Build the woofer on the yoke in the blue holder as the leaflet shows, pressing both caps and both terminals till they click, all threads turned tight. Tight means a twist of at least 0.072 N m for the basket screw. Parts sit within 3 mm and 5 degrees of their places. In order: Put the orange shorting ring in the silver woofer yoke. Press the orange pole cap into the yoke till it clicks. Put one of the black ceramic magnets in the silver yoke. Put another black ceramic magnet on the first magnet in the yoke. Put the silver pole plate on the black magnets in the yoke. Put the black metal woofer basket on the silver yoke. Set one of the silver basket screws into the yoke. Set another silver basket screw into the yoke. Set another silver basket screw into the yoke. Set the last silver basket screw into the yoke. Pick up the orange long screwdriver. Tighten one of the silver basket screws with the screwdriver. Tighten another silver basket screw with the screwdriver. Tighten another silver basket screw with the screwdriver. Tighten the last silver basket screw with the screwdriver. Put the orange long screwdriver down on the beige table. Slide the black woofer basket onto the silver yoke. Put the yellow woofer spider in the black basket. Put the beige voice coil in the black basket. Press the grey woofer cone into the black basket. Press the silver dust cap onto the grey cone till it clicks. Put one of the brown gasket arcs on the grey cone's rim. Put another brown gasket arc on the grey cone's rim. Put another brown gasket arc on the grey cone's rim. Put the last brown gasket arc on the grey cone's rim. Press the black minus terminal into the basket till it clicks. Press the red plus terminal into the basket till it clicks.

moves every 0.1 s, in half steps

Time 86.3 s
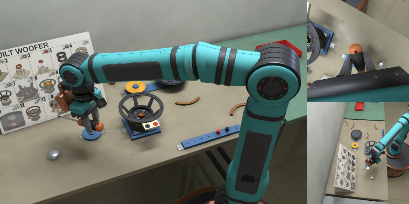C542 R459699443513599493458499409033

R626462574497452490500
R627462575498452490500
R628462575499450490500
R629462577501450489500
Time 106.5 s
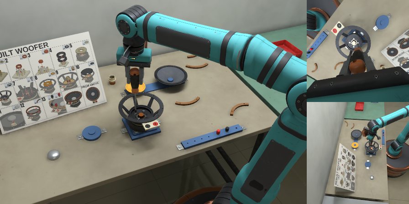C542 R491674473502600500400502499033

R500496498500372500500
R501496496500374500500
R502498496499374502500
R502498497499374502500
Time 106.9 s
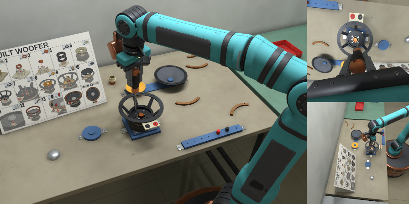C542 R490674473501600501432501426033

R502498496500372500500
R501496497500372500500
R503498497500372500500
R504498498500372500500
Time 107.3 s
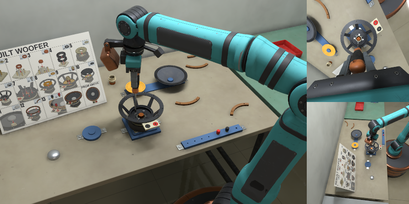C542 R490674472500600501508501400033

R504498496500372500500
R503496497498374499500
R504496497498374499500
R501498498500376500500
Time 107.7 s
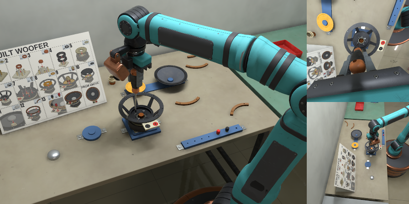C542 R491674472499600501579501438033

R503502498500410500500
R504508498500454500500
R502508499
hold
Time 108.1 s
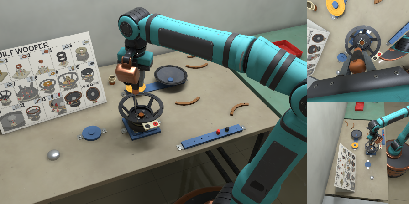C542 R491676472499600500597501474033

hold
R499502498502546499500
R499502498502590499500
R500502500500622500500
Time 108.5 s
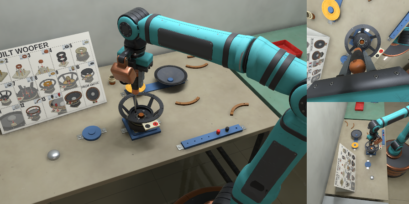C542 R491676472499600501587501451033

R500502500500628500500
R500502500500630500500
R500502500501630498500
R500502500503628499500
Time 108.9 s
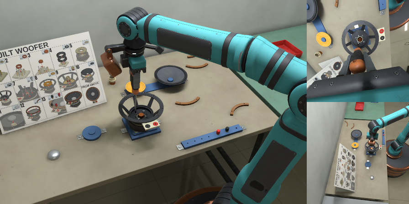C542 R490676472500600500524500403033

R502502500502628500500
R502502500502630500500
R502502500502630500500
R502502499501630497500
